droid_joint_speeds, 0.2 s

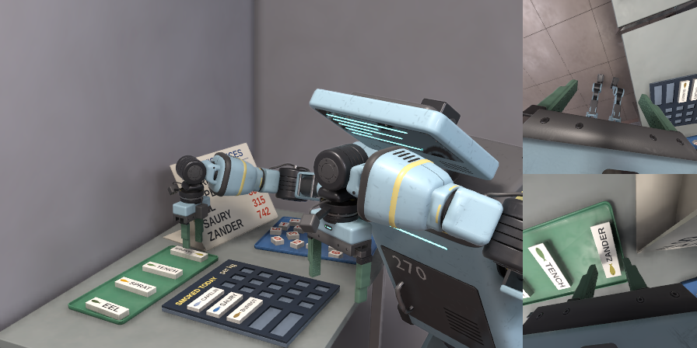R joints -9 73 53 94 77 -104 -124, 324 -659 54, 1 0 -100, -92 -40 -1, 46. L joints 145 23 -89 102 -63 96 -100, 428 62 249, 0 0 -100, 0 -100 0, 110. Torso joints 393. Base. Camera 1109 813 741, -55 -79 -28, -82 57 0

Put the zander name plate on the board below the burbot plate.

[-0.01, 0.03, -0.03, -0.06, 0.01, 0.03, -0.12, 0.58, 0.00, 0.00, 0.00, 0.00, 0.00, 0.00, 0.00, 0.00, 0.000, 0.000, 0.000, 0.00]
